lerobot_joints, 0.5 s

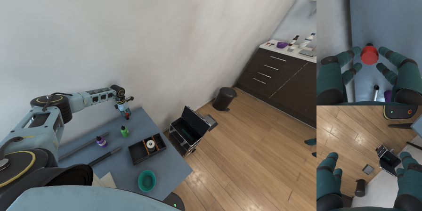R joints 18 107 -5 110 -70 97 108, 370 -433 1195, 0 0 -100, 0 100 0, 112, tips 19 -66 131, 19 66 131, -19 66 131, -19 -66 131. L joints 66 55 -91 67 -96 66 -109, 512 406 866, 0 0 -100, -54 -84 0, 31, tips 19 24 131, 19 -23 131, -19 -23 130, -19 23 131. Torso joints 800. Base. Head 18 48. Camera 128 24 1498, 63 21 -75, 31 -95 0
{"right_j1.pos": 18.2, "right_j2.pos": 107.0, "right_j3.pos": -5.3, "right_j4.pos": 110.0, "right_j5.pos": -70.1, "right_j6.pos": 96.8, "right_j7.pos": 107.8, "right_grip.pos": 100, "right_thumb_x.pos": 18.6, "right_thumb_y.pos": -65.8, "right_thumb_z.pos": 131.2, "right_index_x.pos": 18.6, "right_index_y.pos": 65.7, "right_index_z.pos": 131.2, "right_middle_x.pos": -18.6, "right_middle_y.pos": 65.7, "right_middle_z.pos": 131.2, "right_ring_x.pos": -18.6, "right_ring_y.pos": -65.7, "right_ring_z.pos": 131.2, "left_j1.pos": 65.9, "left_j2.pos": 54.7, "left_j3.pos": -90.7, "left_j4.pos": 67.2, "left_j5.pos": -95.6, "left_j6.pos": 65.9, "left_j7.pos": -109.0, "left_grip.pos": 28, "left_thumb_x.pos": 18.7, "left_thumb_y.pos": 24.4, "left_thumb_z.pos": 130.5, "left_index_x.pos": 18.6, "left_index_y.pos": -22.6, "left_index_z.pos": 130.7, "left_middle_x.pos": -18.6, "left_middle_y.pos": -22.7, "left_middle_z.pos": 130.5, "left_ring_x.pos": -18.6, "left_ring_y.pos": 22.8, "left_ring_z.pos": 130.5, "t1.pos": 800.0, "forward.pos": 0.0, "left.pos": 0.0, "turn_left.pos": 0.0, "pan.pos": 17.9, "tilt.pos": 48.0}

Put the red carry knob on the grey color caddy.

{"right_j1.pos": 18.2, "right_j2.pos": 107.0, "right_j3.pos": -5.3, "right_j4.pos": 110.0, "right_j5.pos": -70.1, "right_j6.pos": 96.8, "right_j7.pos": 107.8, "right_grip.pos": 100, "right_thumb_x.pos": 18.6, "right_thumb_y.pos": -65.8, "right_thumb_z.pos": 131.2, "right_index_x.pos": 18.6, "right_index_y.pos": 65.7, "right_index_z.pos": 131.2, "right_middle_x.pos": -18.6, "right_middle_y.pos": 65.7, "right_middle_z.pos": 131.2, "right_ring_x.pos": -18.6, "right_ring_y.pos": -65.7, "right_ring_z.pos": 131.2, "left_j1.pos": 64.5, "left_j2.pos": 53.6, "left_j3.pos": -90.9, "left_j4.pos": 65.5, "left_j5.pos": -95.8, "left_j6.pos": 64.2, "left_j7.pos": -109.4, "left_grip.pos": 24, "left_thumb_x.pos": 18.7, "left_thumb_y.pos": 19.1, "left_thumb_z.pos": 130.9, "left_index_x.pos": 18.6, "left_index_y.pos": -17.6, "left_index_z.pos": 131.3, "left_middle_x.pos": -18.6, "left_middle_y.pos": -18.5, "left_middle_z.pos": 131.1, "left_ring_x.pos": -18.6, "left_ring_y.pos": 18.6, "left_ring_z.pos": 131.2, "t1.pos": 800.0, "forward.pos": 0.1, "left.pos": 0.0, "turn_left.pos": 0.0, "pan.pos": 17.8, "tilt.pos": 48.0}
